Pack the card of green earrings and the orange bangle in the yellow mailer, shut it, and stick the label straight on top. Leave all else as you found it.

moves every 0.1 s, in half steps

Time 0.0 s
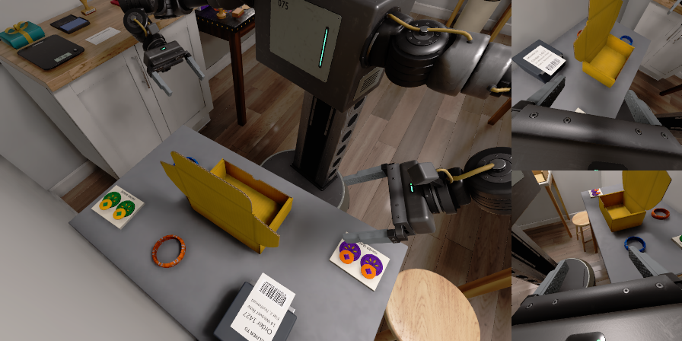C554 R444621411561550438434489426110e411607513 L537610304423562515520501598110e651570314

hold
B500500506
B501500520
B502500539
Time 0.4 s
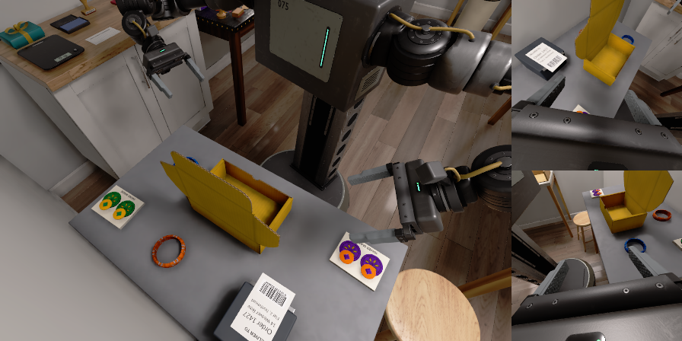C554 R445621407563550440436489424110e409607510 L541610304423562512516501599110e653570316

L504500499 B503500554
R503500496 B503500559
B503500556
B502500545
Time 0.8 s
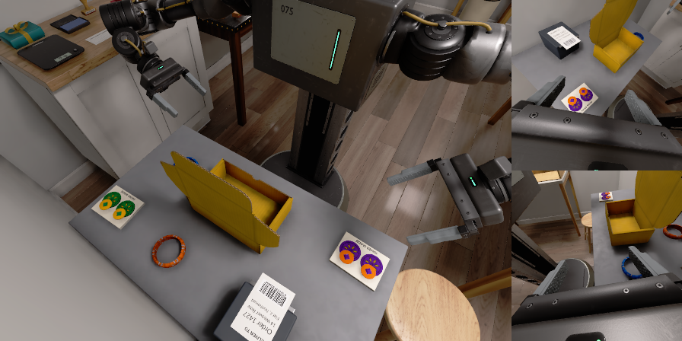C554 R451621389572550452450490414110e398607486 L563610303422562499499501600110e671570335

B502500529
hold
R498500502 L496500499
hold
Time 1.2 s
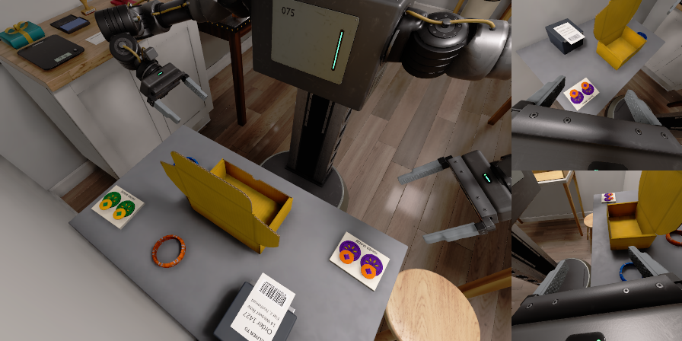C554 R452621386574550454453490412110e395607477 L567610304422562496496501600110e675570341

hold
hold
hold
R489500483502496500496
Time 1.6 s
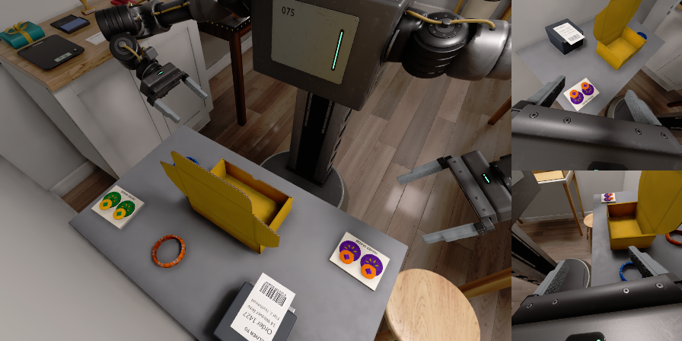C554 R452621386574550454453489412110e395607478 L567610304422562496496501600110e675570340

R477498463504490503500
R462500435505484503500e482484398
R454504415509482506500e480456379
R452516404510482510500e485440374
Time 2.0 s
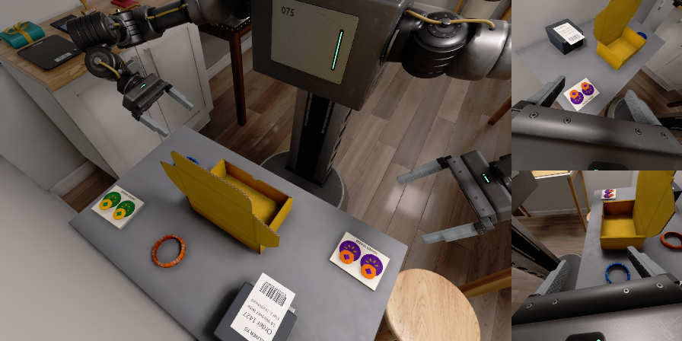C554 R444622372577554465463493407106e392604460 L567610304422562496496501600110e675570340

R453530402510484512500e493430376
R450548408509490514500e500428390
R443556411509496516500e509430398
R436560413508502518500e516434403
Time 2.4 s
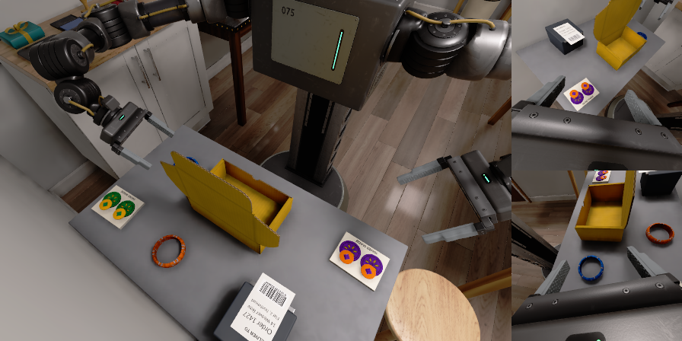C554 R433631354574562474470496405106e392590437 L567610304422562496496501600110e675570340

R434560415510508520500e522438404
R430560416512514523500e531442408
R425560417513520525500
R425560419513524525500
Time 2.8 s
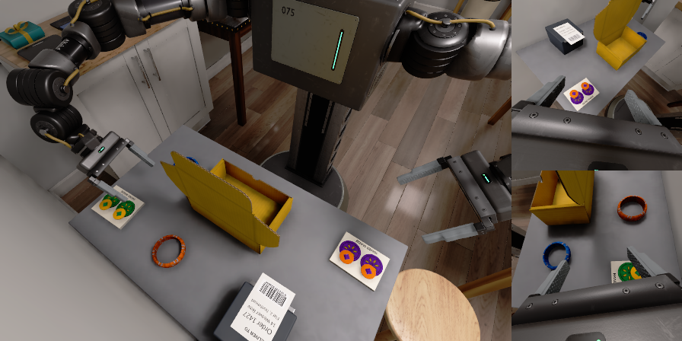C554 R418642338561574474461500408106e397579417 L567610304422562496496501600110e675570340

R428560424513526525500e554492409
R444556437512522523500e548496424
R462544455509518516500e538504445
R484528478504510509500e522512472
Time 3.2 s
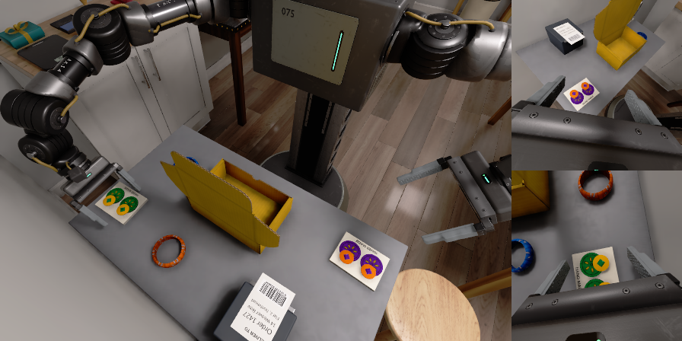C554 R408651327548583473450501414106e407578401 L567610303422562496496501600110e675570340

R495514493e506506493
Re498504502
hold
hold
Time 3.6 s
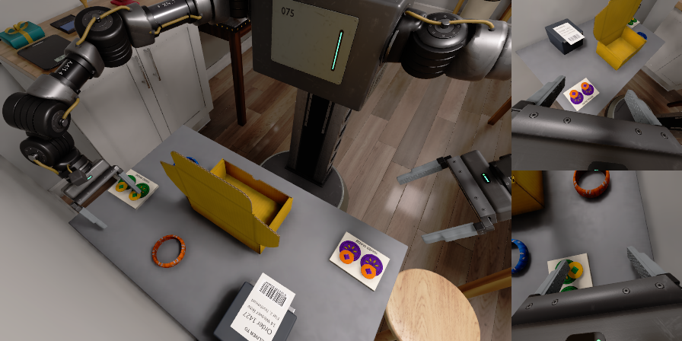C554 R407653326547584472448500414106e408579400 L567610304422562496496501600110e675570340

hold
R502498502
R505492515
R512484533
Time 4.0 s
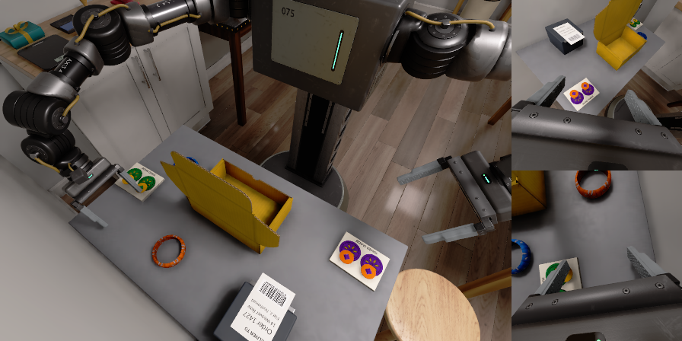C554 R408652328547584472448500414106e406578401 L567610303422562496496501600110e675570340

R522480560
R529484576
R527504565
R522520539
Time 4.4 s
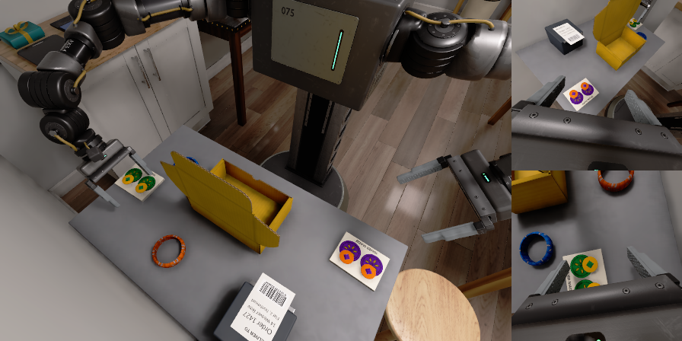C554 R413651340546584472448500415106e397579419 L567610304422562496496501600110e675570340

R515522515
hold
hold
hold
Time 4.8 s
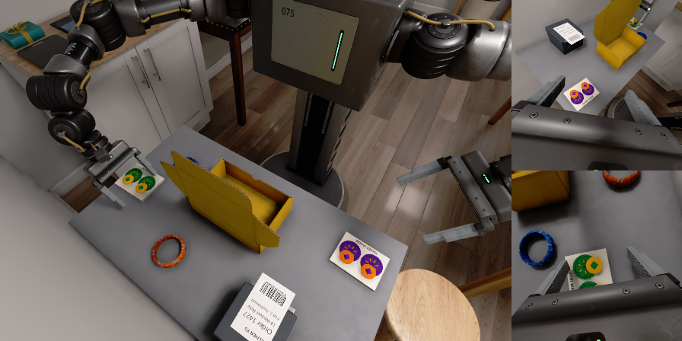C554 R415653341546584472448500415106e396581421 L567610304422562496496501600110e675570340

R503490515
R508478530
R510458549
R509444557
